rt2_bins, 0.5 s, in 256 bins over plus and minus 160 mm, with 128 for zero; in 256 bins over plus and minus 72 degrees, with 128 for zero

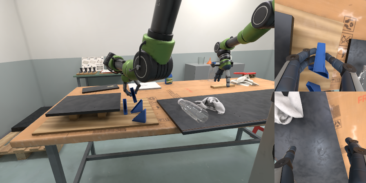R 658 -178 132, 0 0 -100, 100 0 0, 126, tips 0 -75 146, 12 74 147, -12 74 147. L 515 416 105, 22 -13 -97, 26 -95 19, 16, tips 0 17 145, 12 -16 147, -12 -17 146. Base. Camera -259 302 367, 94 11 -31, 10 -99 -3

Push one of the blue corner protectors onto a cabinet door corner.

0 128 128 128 128 128 128 0 128 128 128 128 128 128 128 128 128 113 130 134 161 89 83 253 128 128 128 128 128 128 128 128 128 128 128 128
